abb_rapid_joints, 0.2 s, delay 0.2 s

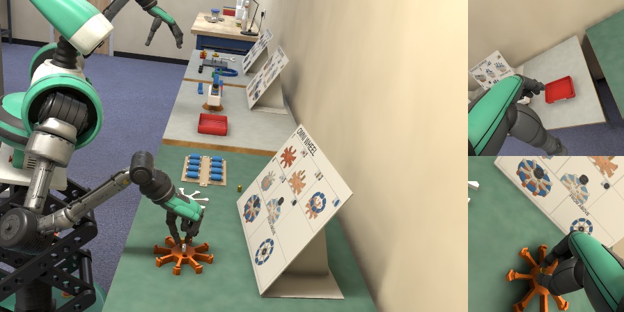R joints -13 30 60 131 60 -94 -11, 330 -483 40, 3 -1 -100, 100 -5 3, 1, tips 15 34 124, 16 55 126, 6 45 62, -10 42 56, -22 42 51. L joints 122 75 -58 111 92 -106 35, 420 328 348, 0 0 -100, -100 0 0, 96, tips 15 12 123, 21 -106 124, 4 -106 125, -13 -107 122, -28 -104 102. Torso joints 190. Base. Camera 52 -1410 663, 35 86 -38, 94 -32 13
T_ROB_R: MoveAbsJ [-13.2,30.3,59.7,131.4,60.3,-93.7,-11.4], vmax, fine, tool0;
T_ROB_R: g_MoveTo 1.4;
T_ROB_R: Set_thumb [14.8,33.6,124.3];
T_ROB_R: Set_index [16.0,54.9,126.1];
T_ROB_R: Set_middle [6.3,45.0,62.4];
T_ROB_R: Set_ring [-10.0,42.0,56.1];
T_ROB_R: Set_little [-21.9,42.1,50.8];
T_ROB_L: MoveAbsJ [121.5,75.3,-57.9,110.7,91.8,-106.5,34.5], vmax, fine, tool0;
T_ROB_L: g_MoveTo 96.0;
T_ROB_L: Set_thumb [15.1,12.0,123.1];
T_ROB_L: Set_index [21.1,-105.7,124.2];
T_ROB_L: Set_middle [4.0,-106.2,125.3];
T_ROB_L: Set_ring [-12.5,-106.9,121.5];
T_ROB_L: Set_little [-28.1,-104.4,102.2];
Set_torso [190.0];
Set_base [0.0,0.0,0.0];

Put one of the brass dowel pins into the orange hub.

T_ROB_R: MoveAbsJ [-13.6,29.4,59.3,131.4,59.7,-92.8,-11.9], vmax, fine, tool0;
T_ROB_R: g_MoveTo 0.0;
T_ROB_R: Set_thumb [16.2,47.5,119.8];
T_ROB_R: Set_index [18.5,38.9,120.1];
T_ROB_R: Set_middle [6.2,45.0,62.2];
T_ROB_R: Set_ring [-10.5,41.5,56.9];
T_ROB_R: Set_little [-21.5,42.1,50.7];
Set_base [0.2,0.0,0.0];
